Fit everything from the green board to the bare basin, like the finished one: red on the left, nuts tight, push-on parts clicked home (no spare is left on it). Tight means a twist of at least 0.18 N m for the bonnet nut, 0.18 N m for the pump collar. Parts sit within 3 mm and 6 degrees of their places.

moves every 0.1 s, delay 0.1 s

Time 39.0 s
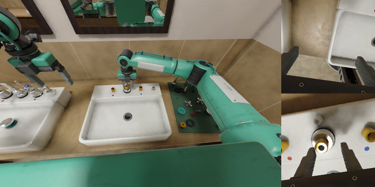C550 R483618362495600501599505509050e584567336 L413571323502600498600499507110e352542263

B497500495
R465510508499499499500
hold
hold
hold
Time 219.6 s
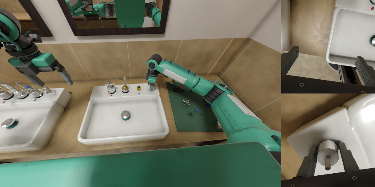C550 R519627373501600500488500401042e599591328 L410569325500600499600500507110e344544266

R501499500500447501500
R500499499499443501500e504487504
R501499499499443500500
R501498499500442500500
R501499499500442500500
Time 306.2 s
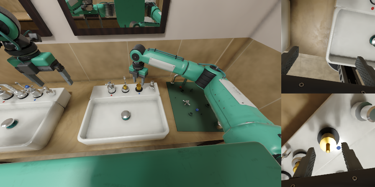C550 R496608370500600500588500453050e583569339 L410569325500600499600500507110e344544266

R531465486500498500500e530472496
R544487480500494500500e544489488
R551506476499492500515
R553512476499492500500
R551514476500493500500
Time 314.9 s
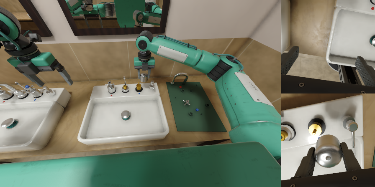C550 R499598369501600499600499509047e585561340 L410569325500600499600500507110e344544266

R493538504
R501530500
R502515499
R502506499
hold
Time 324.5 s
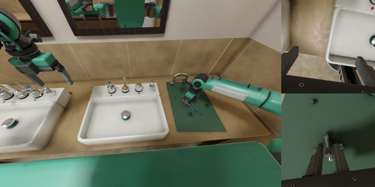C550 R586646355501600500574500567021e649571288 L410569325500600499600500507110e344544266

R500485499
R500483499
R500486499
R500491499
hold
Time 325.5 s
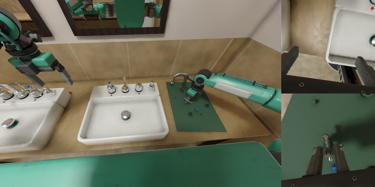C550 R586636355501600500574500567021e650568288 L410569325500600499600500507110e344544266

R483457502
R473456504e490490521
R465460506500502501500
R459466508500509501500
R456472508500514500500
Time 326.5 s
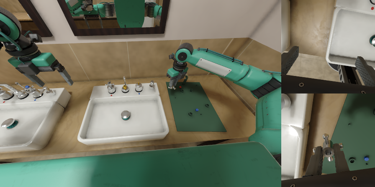C550 R546605362501600499590499543021e627564318 L410569325500600499600500507110e344544266

R448481509501510501500
R449482508501510500500
R449482509501511500500
R450483509500513500500
R451485509500514501500e456482521
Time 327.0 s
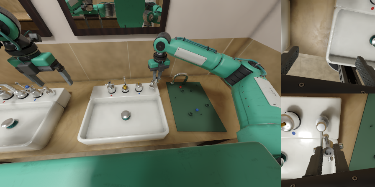C550 R519596367501600500597499524021e604561333 L410569325500600499600500507110e344544266

R451491508501513501500e457477518
R455498507501510500500e460485514
R462511506500506500500
R471520505
R484522503
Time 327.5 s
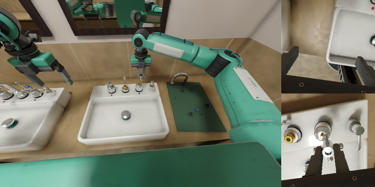C550 R497598371501600499600499509021e585556340 L410569325500600499600500507110e344544266

R495516500501500501500
R501507499
hold
hold
hold
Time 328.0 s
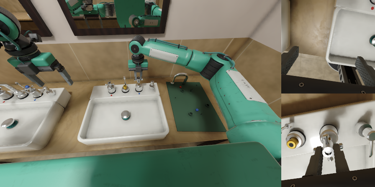C550 R495603371500600500600500509021e583559340 L410569325500600499600500507110e344544266

hold
hold
R502499499
R503499498
hold
hold
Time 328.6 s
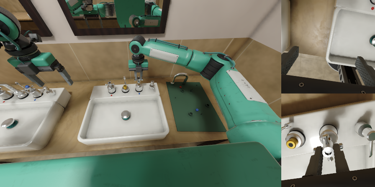C550 R496603371500600500600500509021e584559340 L410569325500600499600500507110e344544266

hold
R501500499
R501502499
R501503499
R501504499
R501505499
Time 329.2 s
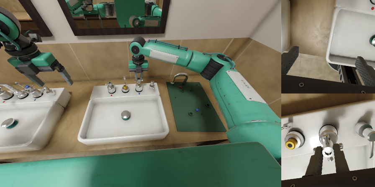C550 R495605371500600500600500509021e584560340 L410569325500600499600500507110e344544266

R501505499
R501505499
R501505499
R501505499
R501505499
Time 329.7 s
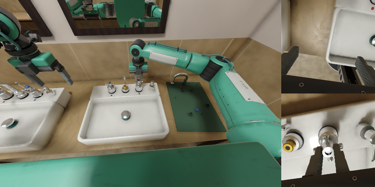C550 R496608371500600500600500509021e584561340 L410569325500600499600500507110e344544266

R501505499
R501505499
R501504499
hold
hold
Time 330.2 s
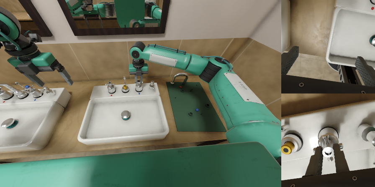C550 R495610371500600500600500509021e584562340 L410569325500600499600500507110e344544266

hold
R501503499
R501505499
R501508499
R501511499
R501513499
R501514499
R501515499
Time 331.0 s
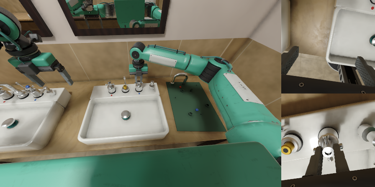C550 R495610372500600501600500509021e583563341 L410569325500600500600500507110e344544267

hold
R501515499
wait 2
R501503500
R501504499
R501501499
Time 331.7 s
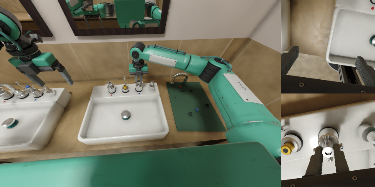C550 R495610371500600500600500509021e584563340 L410569326500600499600500507110e344544267

R501497499
hold
R501496499
hold
hold
R501499498
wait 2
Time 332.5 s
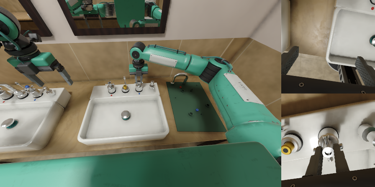C550 R495610371500600500600500509021e584563340 L410569325500600499600500507110e344544266

hold
R501499499
hold
hold
hold
R501499499500500500515
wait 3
R502497499
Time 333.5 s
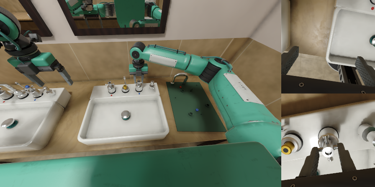C550 R495610371500600500600500509036e584563340 L410569325500600499600500507110e344544266

R503488498
R508479497
R524476492
R542482486
R555493483
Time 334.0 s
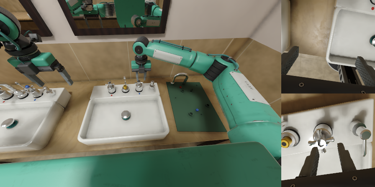C550 R505602368500600500600500509036e593560338 L410569325500600499600500507110e344544266

R558503482e552503479
R557511482e550504476
R555513483e548505473
R555514483
R556514482
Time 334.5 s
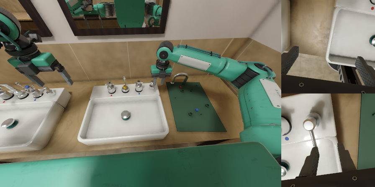C550 R534607360500600500600500509036e620562324 L410569325500600499600500507110e344544266

R555514482
R556514482
R556514483
R555514483
R555514483e534496454
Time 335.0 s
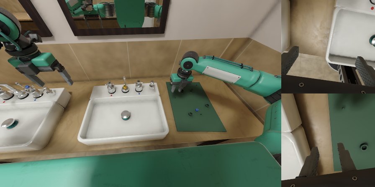C550 R562615352500600500600500509036e642564302 L410569325500600499600500507110e344544266

R554514482e530493454
R555515483
R553518483
R551523484
R547529485
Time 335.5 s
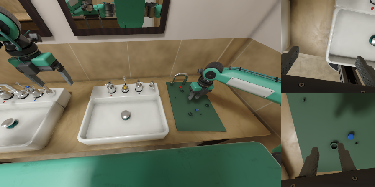C550 R590624344499600500600501509036e656561277 L410569325500600499600500507110e344544266

R538535488
R526536491
R514529495
R505518497
R501508498
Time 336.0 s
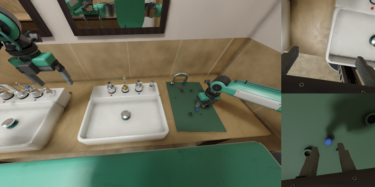C550 R602640340499600500600501509036e658561269 L410569325500600499600500507110e343544267

hold
hold
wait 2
R498499500
hold
hold
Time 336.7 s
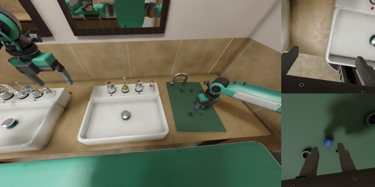C550 R602641340500600500600500509036e658561269 L410569325500600499600500507110e344544267

R499500500
R500504499
R500510499
R500516499
R500519499
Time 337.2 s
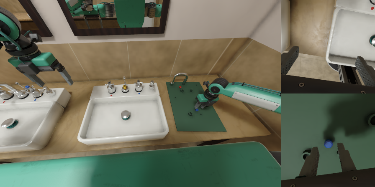C550 R602644340500600500600500509036e658562270 L410569325500600499600500507110e344544267

R500516499
R500510499
R500504499
hold
hold
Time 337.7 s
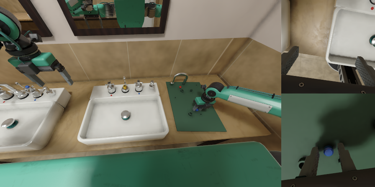C550 R602650340499600500600501509036e657564271 L410569325500600499600500507110e344544267

R500499499501500499464
hold
R500499499500500500500
hold
hold
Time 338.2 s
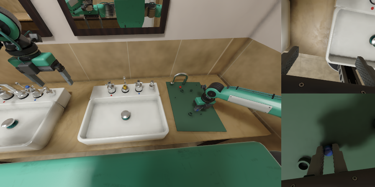C550 R602650340500600500600500509017e657564271 L410569325500600499600500507110e344544267

hold
R499496499
R499489499
R500484499
R500484499
R500489499
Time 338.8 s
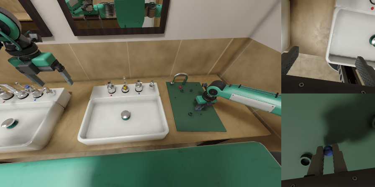C550 R602645340500600500600500509017e658563270 L410569325500600499600500507110e344544267

hold
hold
R499499499
hold
R498494499
R497486500
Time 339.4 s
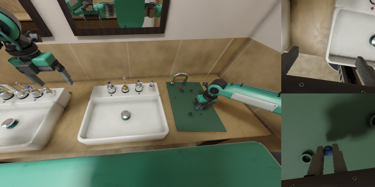C550 R602644340500600500600500509017e658562270 L410569325500600499600500507110e344544267

R488475503
R473468507e495497519
R460465511e490501531
R454469514e485506539
R450474514e481507544
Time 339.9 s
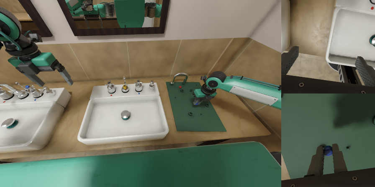C550 R590629344500600500600500509017e654562280 L410569325500600499600500507110e344544267

R448477515
R448478515
R448479515
R448481514
R447480515
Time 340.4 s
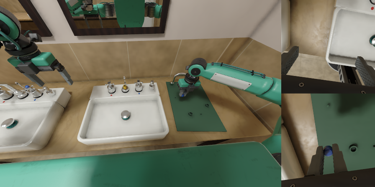C550 R563618352501600500600499509017e640565304 L410569325500600499600500507110e344544266

R447480515e461498543
R448480515e460494540
R448480514e457492538
R448480514
R448480515
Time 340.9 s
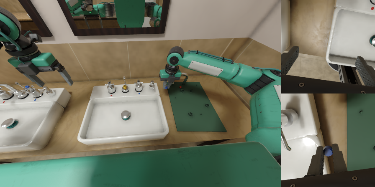C550 R535608360501600500600499509017e618562325 L410569325500600499600500507110e344544266

R448481515
R449483515
R448485515
R449491514e449493519
R454501513e455497514
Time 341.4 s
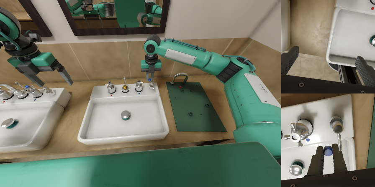C550 R507599368501600500600499509017e592558338 L410569325500600499600500507110e344543266

R467509510e468504508
R483514505e482506504
R496511501e494506501
R501505499
R501501499
